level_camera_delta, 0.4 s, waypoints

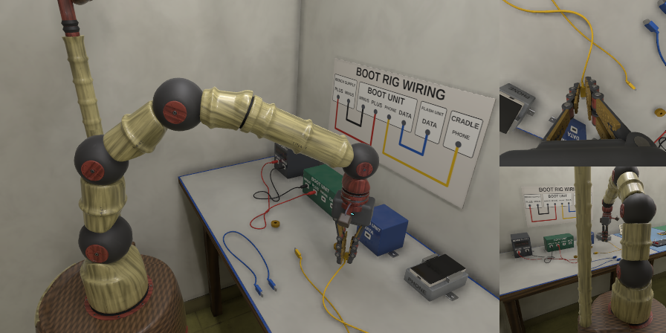R 242 630 722, 0 100 3, -90 -1 44, 11. Base. Camera 1529, -1 45 89, 100 2 0

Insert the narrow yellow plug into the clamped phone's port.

R560497442501550498495 B500500500
